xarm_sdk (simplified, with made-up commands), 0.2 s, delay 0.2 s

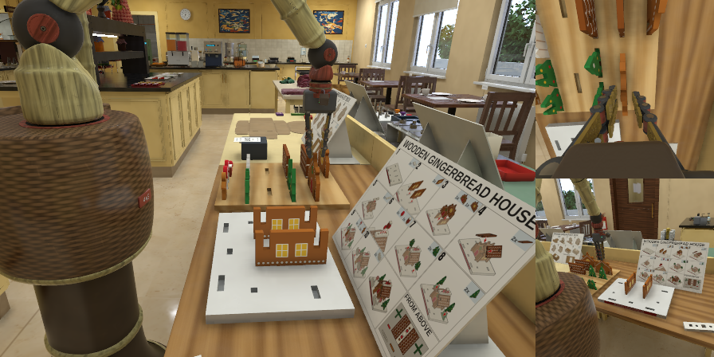R 613 312 156, -1 1 -100, 99 17 -1, 27. Base. Camera 594 -718 445, -12 93 -35, 99 13 1
arm.set_servo_cartesian([613.4, 312.1, 155.5, -179.7, -0.3, 99.7])
arm.set_gripper_position(175)
base.move(0.0, 0.0, 0.0)

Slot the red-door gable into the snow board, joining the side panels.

arm.set_servo_cartesian([613.2, 311.7, 112.8, -180.1, -0.1, 99.7])
base.move(0.0, 0.1, 0.0)
